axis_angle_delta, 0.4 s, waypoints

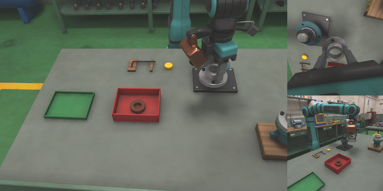R 575 132 138, 1 0 -100, 89 45 0, 52. Camera 1178 55 662, -67 -16 -73, -16 98 -7

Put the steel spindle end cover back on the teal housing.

position: -8.9 1.6 3.9; rotation: -0.02 0.06 1.00 6.4; gripper: 4.1
